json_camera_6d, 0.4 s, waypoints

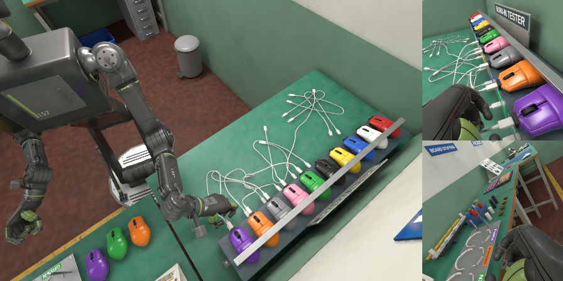R -626 343 707, 50 86 -10, -85 48 -20, 10, tips 17 29 107, 18 65 108, 6 43 74, -10 40 66, -22 39 59. L 54 275 706, 34 74 59, -79 56 -25, 11, tips 17 -28 106, 18 -65 107, 6 -44 74, -10 -40 66, -21 -39 59. Base. Camera 855, -5 -48 -87
{"right": {"position": [-0.626, 0.343, 0.707], "rotation": [0.123, -0.189, -0.974, -0.855, 0.479, -0.200], "gripper": 0.010, "thumb": [0.017, 0.029, 0.107], "index": [0.018, 0.065, 0.108], "middle": [0.006, 0.043, 0.074], "ring": [-0.010, 0.040, 0.066], "little": [-0.022, 0.039, 0.059]}, "left": {"position": [0.054, 0.275, 0.706], "rotation": [0.510, 0.383, -0.770, -0.792, 0.559, -0.246], "gripper": 0.011, "thumb": [0.017, -0.028, 0.106], "index": [0.018, -0.065, 0.107], "middle": [0.006, -0.044, 0.074], "ring": [-0.010, -0.040, 0.066], "little": [-0.021, -0.039, 0.059]}, "base": [0.000, 0.000, 0.000]}

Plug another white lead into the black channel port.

{"right": {"position": [-0.626, 0.343, 0.707], "rotation": [0.123, -0.189, -0.974, -0.855, 0.479, -0.201], "gripper": 0.010, "thumb": [0.017, 0.029, 0.106], "index": [0.018, 0.064, 0.108], "middle": [0.006, 0.043, 0.074], "ring": [-0.010, 0.040, 0.066], "little": [-0.021, 0.039, 0.059]}, "left": {"position": [0.021, 0.226, 0.704], "rotation": [0.476, 0.406, -0.780, -0.820, 0.525, -0.227], "gripper": 0.005, "thumb": [0.018, -0.031, 0.106], "index": [0.018, -0.063, 0.107], "middle": [0.006, -0.044, 0.074], "ring": [-0.010, -0.040, 0.065], "little": [-0.021, -0.039, 0.059]}, "base": [0.000, 0.000, 0.000]}
